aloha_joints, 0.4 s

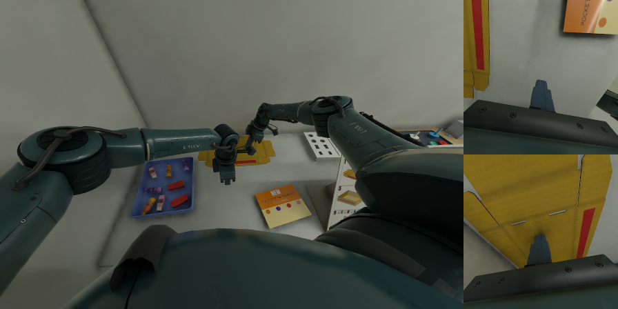R joints 77 36 -113 41 -50 57 -78, 593 -340 21, 11 32 -94, -93 36 2, 0. L joints 86 -16 -112 65 -83 70 -28, 400 -148 82, -3 0 -100, -95 32 3, 0. Torso joints 445. Base. Head -24 47. Camera 102 -32 572, 62 -28 -73, -41 -91 0
[1.505, -0.278, -1.954, 1.139, -1.440, 1.223, -0.495, 0.00, 1.339, 0.635, -1.974, 0.709, -0.874, 0.990, -1.368, 0.00, 0.445, 0.000, 0.000, 0.000, -0.420, 0.822]

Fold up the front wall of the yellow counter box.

[1.501, -0.281, -1.953, 1.128, -1.438, 1.226, -0.503, 0.00, 1.304, 0.607, -1.960, 0.652, -0.863, 0.988, -1.397, 0.00, 0.445, 0.000, 0.000, 0.000, -0.418, 0.821]
